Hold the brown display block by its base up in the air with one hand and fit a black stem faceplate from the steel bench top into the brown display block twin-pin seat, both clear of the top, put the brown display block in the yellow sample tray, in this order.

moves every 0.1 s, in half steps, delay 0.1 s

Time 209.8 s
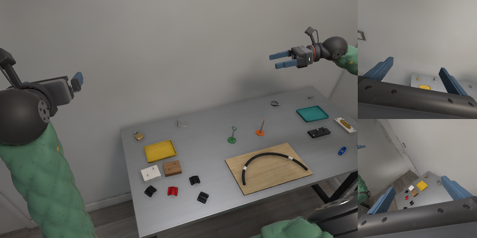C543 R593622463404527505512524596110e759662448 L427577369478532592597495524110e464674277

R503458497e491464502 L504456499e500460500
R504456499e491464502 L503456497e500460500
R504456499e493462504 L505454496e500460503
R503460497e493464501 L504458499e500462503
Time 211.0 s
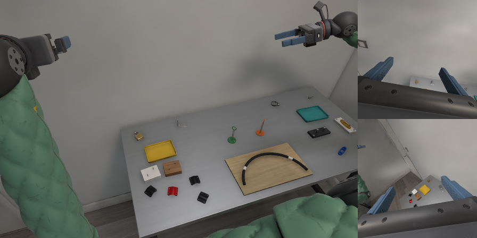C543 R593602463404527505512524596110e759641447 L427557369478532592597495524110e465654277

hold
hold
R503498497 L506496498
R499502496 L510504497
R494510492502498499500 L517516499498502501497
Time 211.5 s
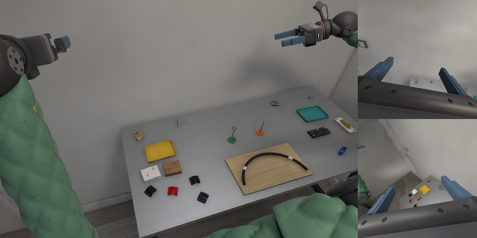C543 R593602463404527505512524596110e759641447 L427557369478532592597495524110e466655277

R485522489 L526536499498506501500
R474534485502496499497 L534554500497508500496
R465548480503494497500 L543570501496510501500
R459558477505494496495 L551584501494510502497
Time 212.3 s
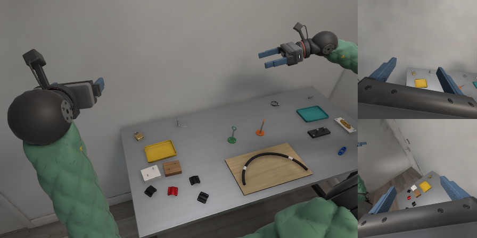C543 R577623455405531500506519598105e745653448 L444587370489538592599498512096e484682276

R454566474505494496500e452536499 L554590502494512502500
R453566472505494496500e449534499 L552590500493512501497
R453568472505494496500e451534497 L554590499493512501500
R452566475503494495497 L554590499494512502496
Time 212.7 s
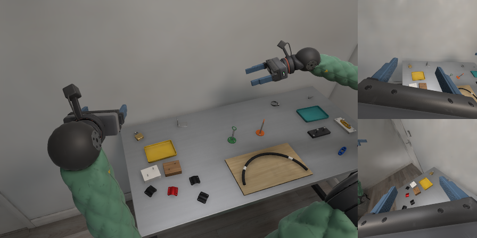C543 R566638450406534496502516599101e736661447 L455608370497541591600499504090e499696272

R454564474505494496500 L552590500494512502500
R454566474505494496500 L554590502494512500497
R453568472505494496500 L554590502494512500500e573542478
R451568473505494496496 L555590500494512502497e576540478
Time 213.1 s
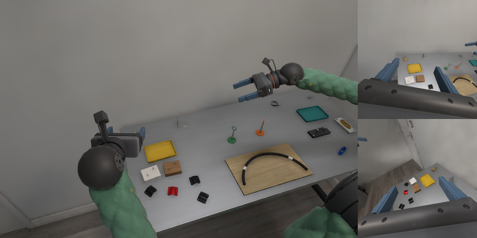C543 R555653444407537493497513599098e726668445 L466629370504545589600500495083e516707266

R452566475505494496500 L554590499494512502500e573534475
R453566472503494495500 L552592500493512501496e573530472
R453566472503494495500 L552592500493512501500e573526472
R452566475505494496496 L554588499496512501497e570522472
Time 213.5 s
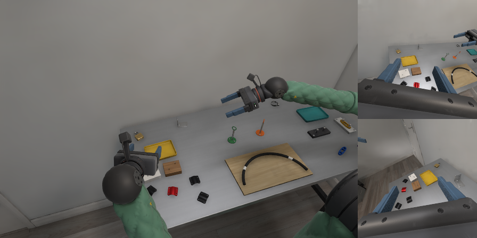C543 R544669439409541489493510599094e716674443 L477649371511549586599501487076e534714259

R454568474505494496500 L554590499496512501500e569520470
R454564474505494496500 L552590500494512502497e566516473
R453566472505494496500 L552592500494512502500e566512473
R452566475505494496497 L551590499494510502496e562508474
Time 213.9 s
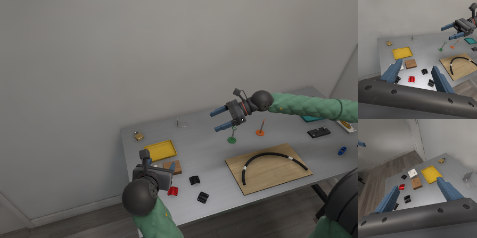C543 R532684433411544486488507599090e705679441 L488670371518553583597502478070e550717252

R452566475505494496500 L551588499493510501500e557506475
R452566475505494496500 L554590499494512500497e553504476
R454564474505494496500 L552590500496512501500e552502477
R454564474505494496500 L552590500494510502500e548500480
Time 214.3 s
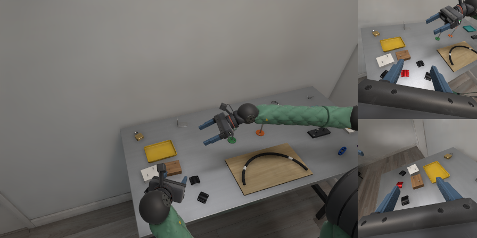C543 R521700428413547483484504599087e694682438 L499691371525556579595501469064e564718245

R450564475505494496500 L554590502494512502500e544498481
R450564475503494495497 L554588502493512501496e538500486
R451558476503494495500 L556584507493510501500e533500493
R452554478505494496500 L557580515496510501500e530502498
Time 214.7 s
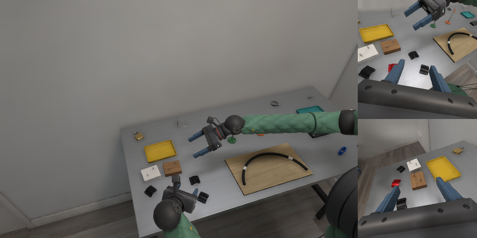C543 R510715422416550480479502598087e681684435 L511711372531560574592501461060e575718241

R460546481505496496500 L553568516496510501500e524504503
R469538485503496497500 L543554513496508501500e515504508
R478524490 L533538511497506503500
R488512492502498499500 L522522507498504501500
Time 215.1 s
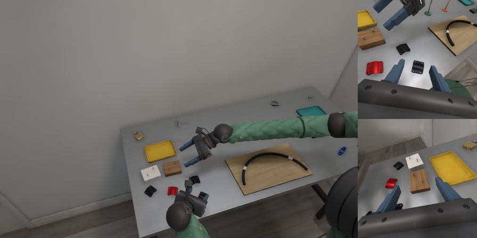C543 R501725419418553479475500597084e671684432 L521726375535562570589500455060e580718241

R498504494 L513508502
hold
hold
R502496499
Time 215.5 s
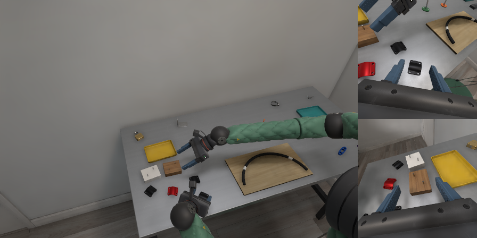C543 R500726418418553478474500597084e670684432 L523728376536563569589500454060e580718241

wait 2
R504494499 L502496499
L503494497
R504494499
hold
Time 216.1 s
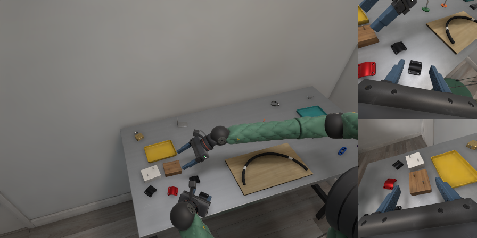C543 R500726418418553478474500597084e671684432 L523728376536563569589500454060e580718240

hold
hold
R497504497 L504502505
R492512496 L506510508
R485524495 L509522513
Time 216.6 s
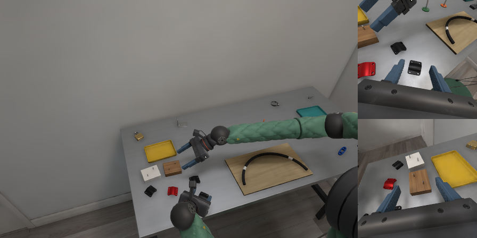C543 R499727418418553478474500597084e669685431 L523729377536563569589500454060e580718241

R479532494 L510530518
R478536493500502500500 L510532518498500501500e504510523
R482536494 L510532515e507508523
R488528495 L509524511
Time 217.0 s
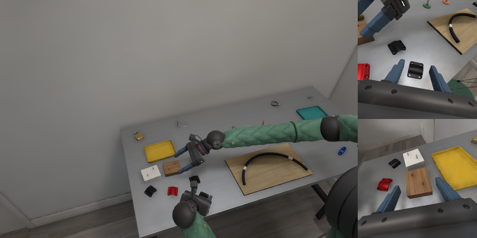C543 R494735417418553479475500597084e664687427 L525736381536563569589500454060e582720244

R495516497 L507516505
R500508497 L504508502
hold
R503498497
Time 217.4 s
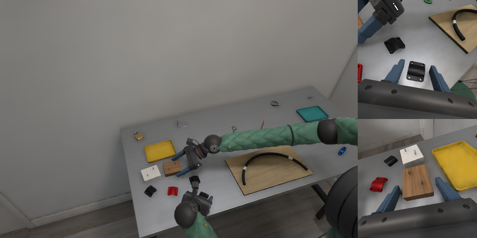C543 R493739417418553479475500597084e662687426 L526739382535563569589500454060e583720245

R503498497500500500460 L502498499500500500460
R502496499500500500460 L502498499500500500460
R502496499500500500460 L502498499500500500460
R502496499501500502460 L503496500500500500460
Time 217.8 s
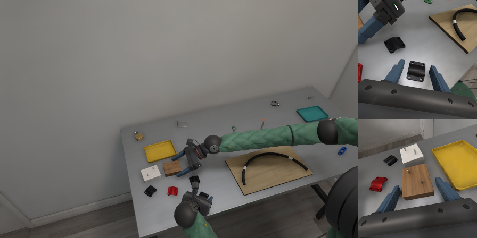C543 R493739417418553479475500597069e662687426 L526740382535563569589500454041e583720245

R503496497501500502460 L503496500500500500490
R503496497500500500490 L502496499500500500490
R503496497500500500490 L502498499500500500490
R502496499500500500490
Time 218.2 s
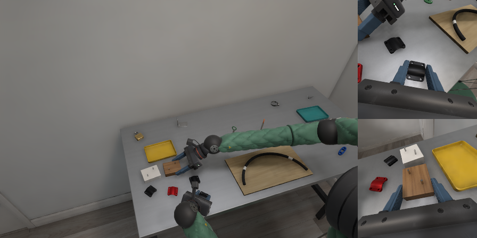C543 R493739417418553479475500597063e662687426 L526740382536563569589500454039e583720245

hold
hold
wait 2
R503486497 L503486497
R503472497 L502470499
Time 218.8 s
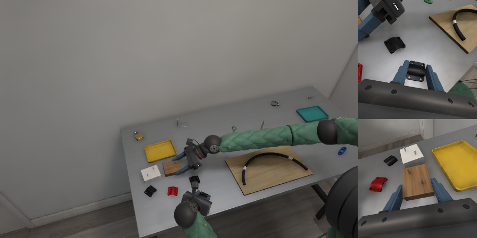C543 R493738417418553479475500597063e662687426 L526739382536563569589500454039e583720244

R503450497 L501450502e483504511
R504436499500496500500 L497434505500502500500e471506519
R513436500500484500500 L479424515500508500500e435508532
R520444499500474500500 L458422531500514500500e400508549
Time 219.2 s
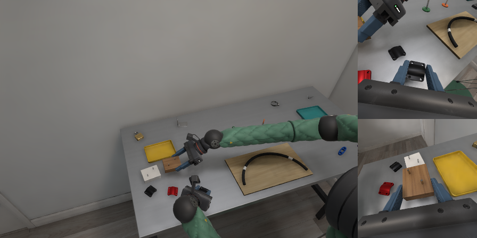C543 R494727417419554475470500596063e663683431 L523726384537563568588500452039e576720247

R524460498500466500500 L443430541500518500500e381506564
R526470496498464501500 L435434547500520500500e375500572
R527474498498462501500 L432436547500520500500e376492576
R527474495500464500500 L436436549501520502500e383484578
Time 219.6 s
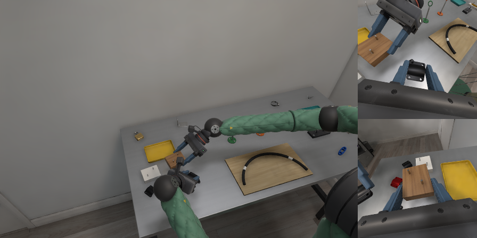C543 R498721416428553455447500585063e664677436 L510712393547563562580499440039e550720261

R526474496501468502500 L448444560501520502500e395482586
R523480496498474501500 L465458569500518500500e413484592
R517484499498482501500 L488478573500512500500e443490585
R512488498500488500500 L506494569501506502500e469496571
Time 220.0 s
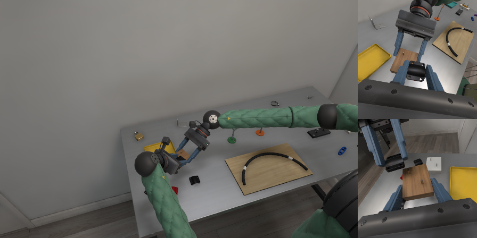C543 R503717416438553442432500573063e663676437 L501704408554563555572499430039e533717278

L513502549501504502500e487500553
R503494497500498500500 L510500528
L506498513
hold
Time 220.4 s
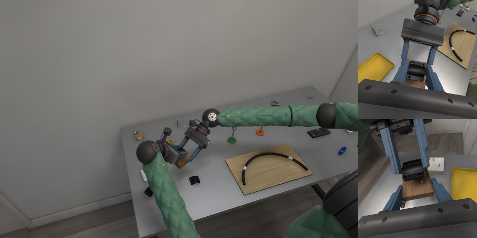C543 R503716416440553440430500571063e662675438 L503704416555563554570500429039e531717285

hold
hold
R503496500 L503500497
L505502496497500500500
L503504495
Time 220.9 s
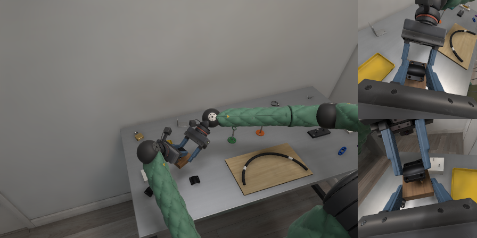C543 R503716416440553441430500571063e662675438 L503705416555563554570500429039e531717284

L503504495
hold
hold
hold
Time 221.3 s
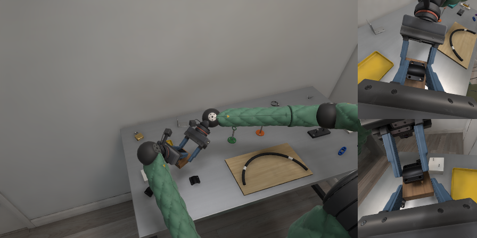C543 R503716416440553441430500571063e662675438 L503706415555564554570499429039e532717284

L503498500
L501500502
L501500502
L502502499
L503504497
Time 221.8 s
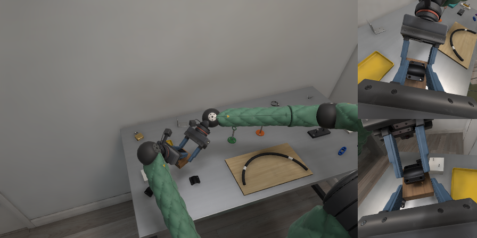C543 R503716416440553441430500571063e662675438 L503707416555564554570499429039e532717284

L504504499
L503504500
L502506499
L503508497
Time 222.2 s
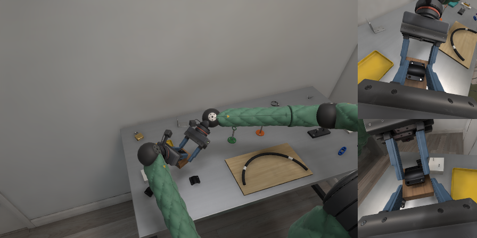C543 R503716416440553441430500571063e662675438 L503709416555564554570499429039e532717283

L503508497
L502506499
L502506499
hold
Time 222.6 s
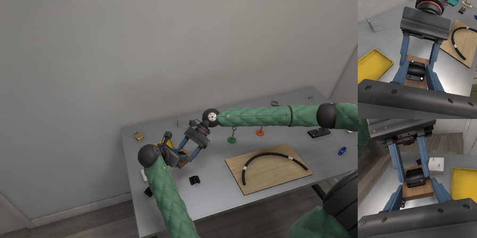C543 R503716416440553441430500571063e662675438 L503711416555564554570499429039e533717283

L504498499500500500500
L504496499
hold
hold
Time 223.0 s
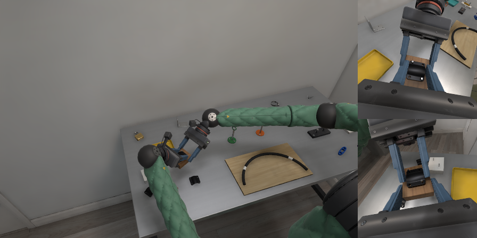C543 R503716416440553441430500571063e662675438 L503711416555563554570499429039e533717283

L502498499500500500510
hold
hold
hold
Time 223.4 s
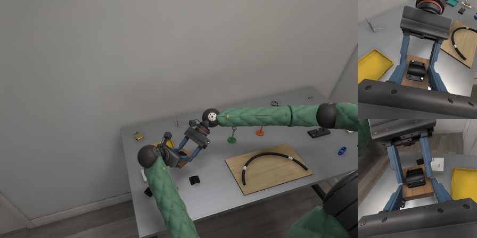C543 R503716416440553441430500571063e662675438 L503711416556563554570499429049e533717283

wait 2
R503498497 L500488494e498498513
R502498499500502500500 L495480491500500500503e492496512
R495498507500504500500 L488468486e484494509
R484502519500508500500 L481460477501500502514e476490502
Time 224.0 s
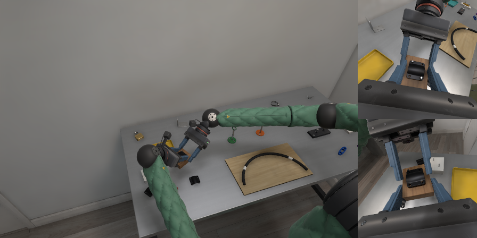C543 R503717416439553441430500572063e662675437 L502708414556563554570499429052e532717283

R468504533500516500500 L467458465e471486493
R454508547501524502500 L458460454500500500508e468484490
R441512563501530502500 L460468456e467484486
R432516574500534500500 L466474463500500500503e459476477
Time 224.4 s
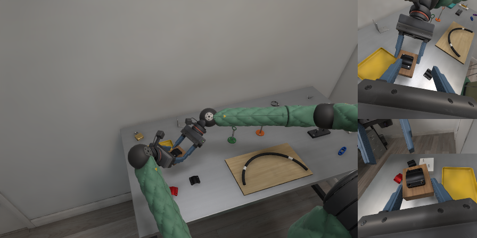C543 R494719425432553450441500580063e655674436 L494700407555563554570500429071e526714278

R428516579500536500500 L476480475e463478481
R431518577501536502500 L486484483e478486495
R451534557501528502500 L497492490e490496506
R476546531501516502500
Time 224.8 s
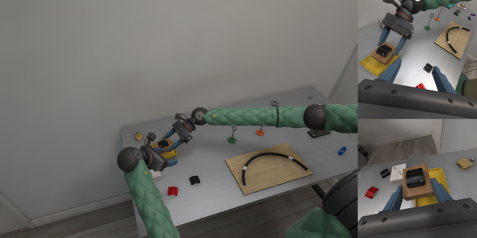C543 R479724441422553468462500593063e643673431 L488697402555563554570500429074e522711274

R495542512501508502500 L504496499
R501526502
R503510500
hold
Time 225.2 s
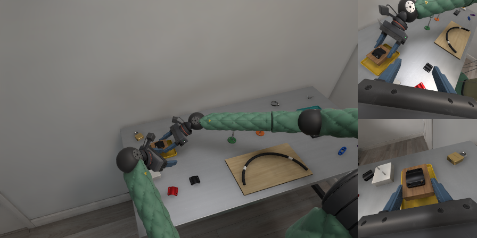C543 R476733444420553472467500594063e641675427 L489697402555563554570500429074e522711274

hold
hold
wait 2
R506494500 L504496499
hold
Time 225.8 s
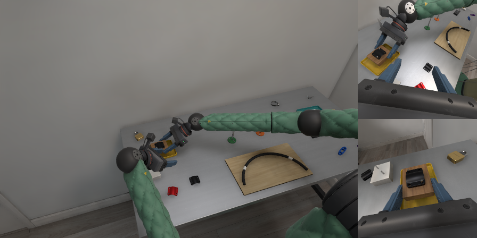C543 R477733444420553472467500594063e641675427 L489697402555563554570500429074e522711274

R504494499
hold
hold
R502504499
R502514499
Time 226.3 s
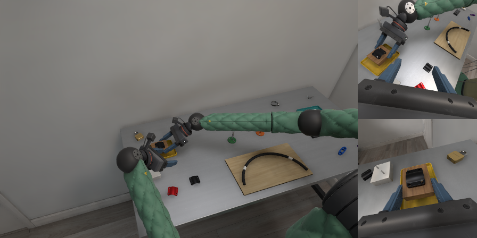C543 R477733444420553472467500594063e640675427 L489697402555563554570500429074e522711274

R500520497
R500518497
R502510496
R504502499
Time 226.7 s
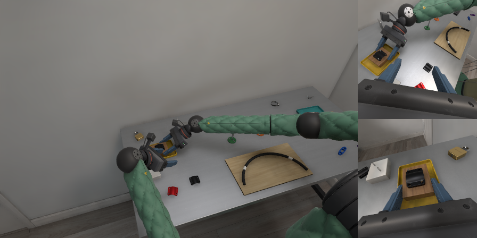C543 R476738444420553472467500594063e638677424 L489697402555563554570500429074e522711274

hold
hold
R503496497
hold
hold
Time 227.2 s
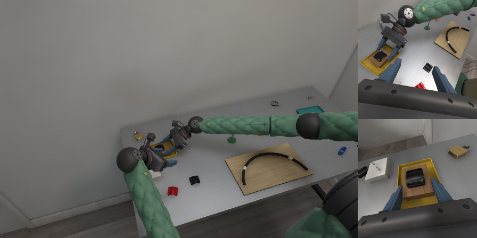C543 R476738444420553472467500594063e638677424 L489697402555563554570500429074e522711274

hold
R504496499500500500510
R504496499500500500506
hold
R502494499
